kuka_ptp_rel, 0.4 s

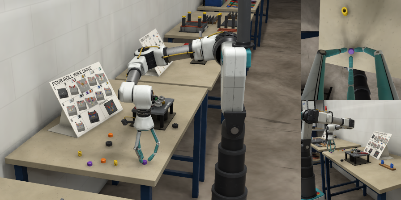R joints 81 12 -98 99 -103 82 25, 382 101 26, 0 0 -100, -45 -89 0, 28, tips 0 -21 200, 18 10 200, -18 10 199. Torso joints 366. Base. Camera 187 1787 927, 9 -93 -35, -100 -10 -1

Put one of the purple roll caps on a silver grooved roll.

PTP_REL {A1 -0.63, A2 0.00, A3 -0.53, A4 -0.34, A5 -0.68, A6 -0.61, A7 -0.12}
GRIP(28.4)
